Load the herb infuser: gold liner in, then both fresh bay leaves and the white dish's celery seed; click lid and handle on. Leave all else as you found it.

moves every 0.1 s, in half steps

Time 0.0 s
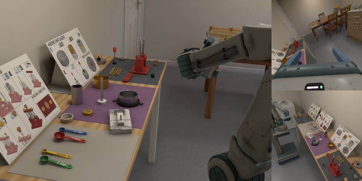C523 R564585511534529589586527458110e583532388

hold
B500500502
B500500506
B500500513
B500500520
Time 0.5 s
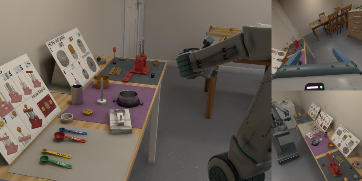C523 R562585511533529590587527459110e583532388

B500500527
B500500532
B500500538
R497500500 B500500544
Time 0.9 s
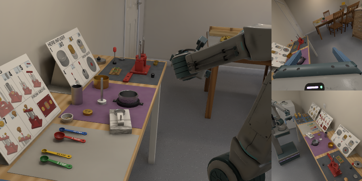C523 R553585508525529592590527467110e585532387

B500500550
B500500555
B500500560
B500500565
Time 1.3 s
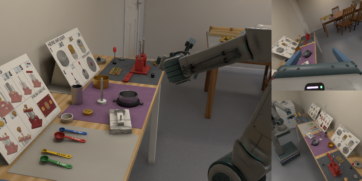C523 R538585502511529595594527481110e588532388

B500500569
B500500573
B500500577
B500500582
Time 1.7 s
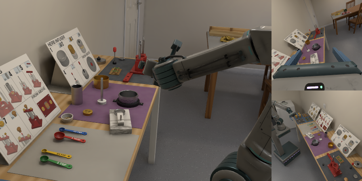C523 R520585490492529595596527500110e592532388

B500500585
B500500587
B500500588
B500500590
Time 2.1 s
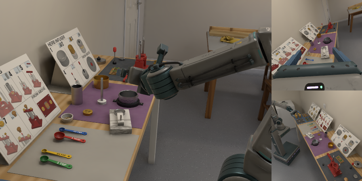C523 R502585472469529591593527523110e596532390

B500500592
R499500498 B500500593
B500500593
B500500593
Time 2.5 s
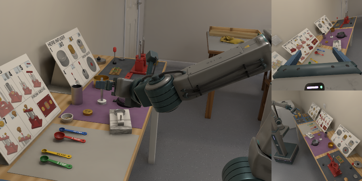C523 R489585448447529580584527546110e600532393

B500500592
B500500591
B500500589
B500500587
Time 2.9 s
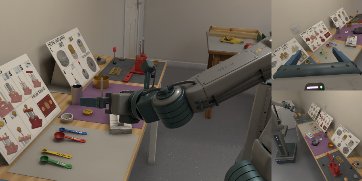C523 R482585422429529564570527566110e603532397

B500500584
B500500581
B500500577
B500500574
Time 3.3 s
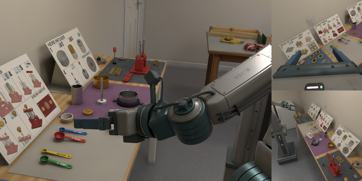C523 R481585398416529546553527580110e605532401

B500500569
R500500503 B500500565
B500500560
B500500555
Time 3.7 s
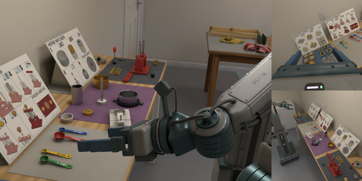C523 R485585379409529529537527589110e606532405

B500500549
B500500543
B500500537
B500500531
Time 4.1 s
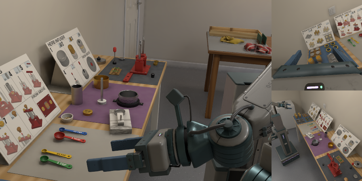C523 R489585366406529517525527593110e606532408

B500500525
B500500519
B500500512
R498500501 B500500506
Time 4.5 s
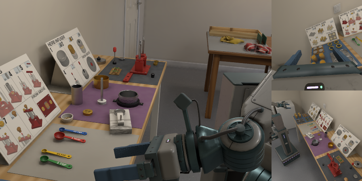C523 R492585360405529512520527594110e606532409

B498500501
B494500499
B489500498
B484500497
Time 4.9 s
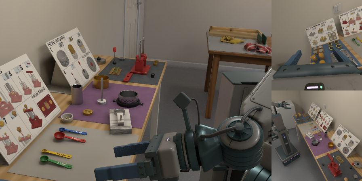C523 R492585362405529512520527594110e606532411

B478500496
B473500495
B468500494
B464500494
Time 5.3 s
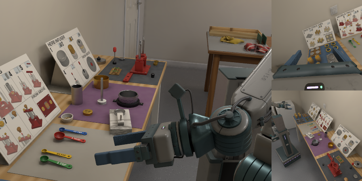C523 R490585374405529513521527594110e606532421

B459500493
B454500493
B450501492
B446501492
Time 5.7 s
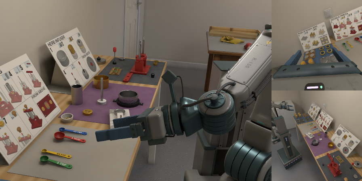C523 R489585394405529514523527594110e605532439

B443501492
B439500494
B435500492
B432501490
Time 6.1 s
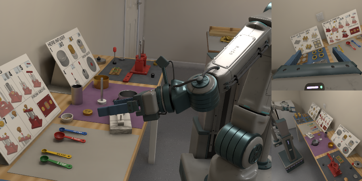C523 R487585420406529516525527593110e604532463

B430501488
B428501490
B425501491
B423501489
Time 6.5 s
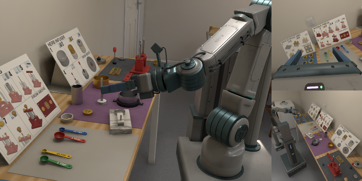C523 R486585453406529520528527592110e604532492

B422501489
B421501490
B420501489
B420501489
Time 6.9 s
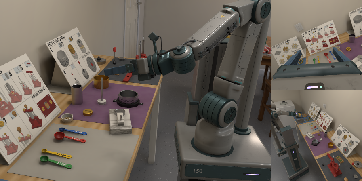C523 R486585488407529523531527591110e605532523

B420501489
B420501489
B421501490
B422501490
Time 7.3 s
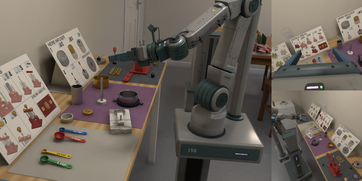C523 R487585524408529525534527590110e607532555

B423501490
B424501490
B427500490
B429500490
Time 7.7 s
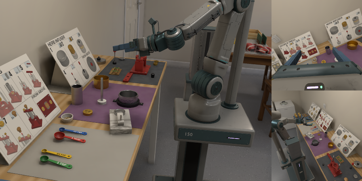C523 R489585558409529528536527589110e610532585

B432501490
B435501489
B438501491
B441500493
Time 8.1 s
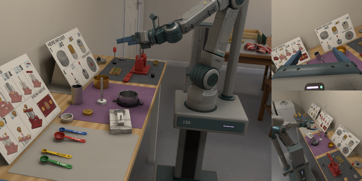C523 R491585587409529531539527588110e614532611

B445500493
B449500493
B454500492
B458500493
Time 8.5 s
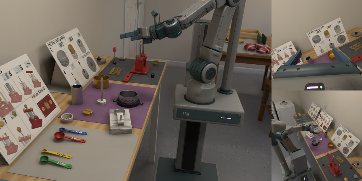C523 R494585610410529532540527587110e617532632

B463500494
B467500495
B472500496
B477500497
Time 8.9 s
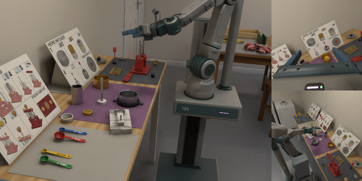C523 R496585625410529534541527587110e619532645

B482500497
B487500497
B493500498
hold
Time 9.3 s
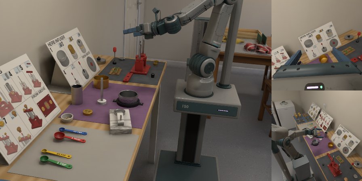C523 R497585632411529534542527587110e620532651

hold
hold
hold
R491514502499500496500
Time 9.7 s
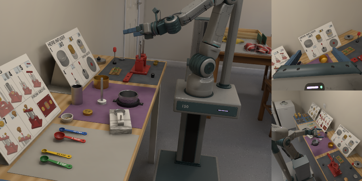C523 R497585632411529534542527587110e620532651

R481530504500498490500
R467552509501498484500
R458568514502496479500
R448586514501496474500
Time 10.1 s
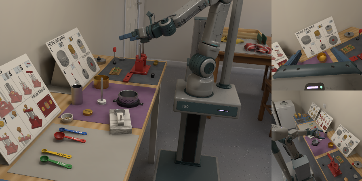C523 R491594633414538533543522587110e612530647

R442598516500496470500
R439604515501496467500
R439604518501494467500
R439602518502494469500
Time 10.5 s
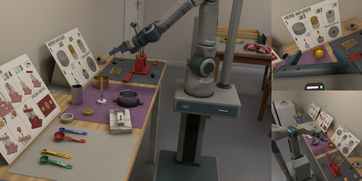C523 R479615636423556531544512589110e592529639

R441600518502496469500
R448590514501496472500
R457576512502496476500
R470552510500496483500
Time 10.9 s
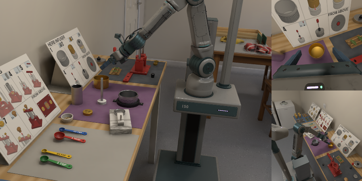C523 R468633639435570530543502590110e571533632

R480534507499498488500
R490516503
hold
hold
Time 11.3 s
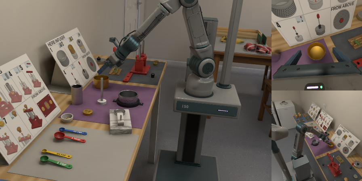C523 R465638640439574529543500590110e565535631

hold
hold
R498514497500500500497
R494530495500500500494
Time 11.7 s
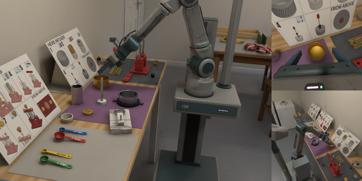C523 R465639640438573529543501590107e565535630

R481546501
R472548509e448524491
R472542513
R480530510
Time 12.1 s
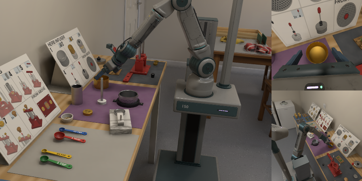C523 R460648641439574529543500590104e556539628

R491514504
hold
hold
R500500500502500499460
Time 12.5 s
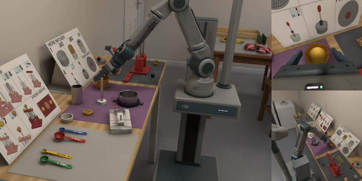C523 R459650642439574529543501590104e553541628

R500500500502500499460
R500500500500500500460
R500500500500500500490
R500500500500500500490
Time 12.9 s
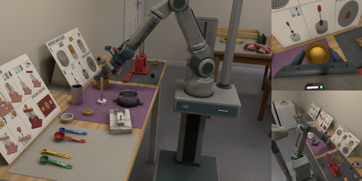C523 R459650642439574529543500590084e553541628

R500500500500500500490
hold
hold
hold
hold
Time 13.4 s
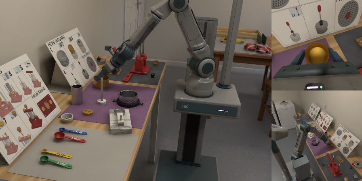C523 R459650642439574529543500590084e553541628

R500480500
R504460495500498500500
R519440476500494500500
R538436450500488500500
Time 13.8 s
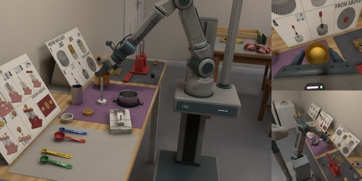C523 R461641639438574527540500592084e559538629

R559448422500480500500
R575468402500474500500
R582480392500472500500
R584484388500470500500
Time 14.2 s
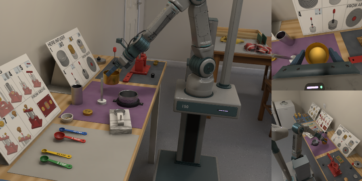C523 R476634619434573516523500597084e575532631

R582482389500472500500
R582482392499472498500
R577484399499474498500
R568488410499476498500
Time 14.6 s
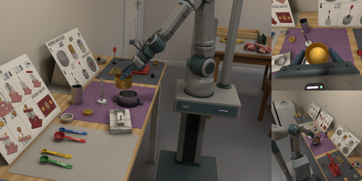C523 R493631598432573503504500600084e587530633

R548502437500482500500
R525516464500490500500
R509516486
hold
